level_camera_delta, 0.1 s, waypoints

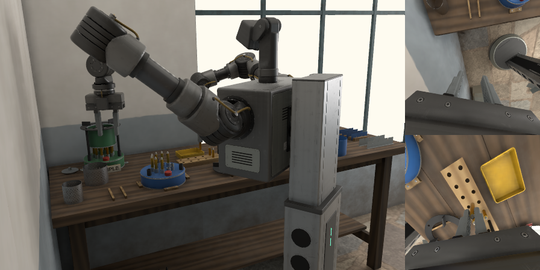R -27 461 1707, 0 100 0, -15 0 99, 10. L -307 261 1096, 0 100 0, 100 0 2, 41. Base. Camera 582, -1 25 97, 100 3 0

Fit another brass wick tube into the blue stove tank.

R466489431500492499490 L499501500500499500500 B500500500
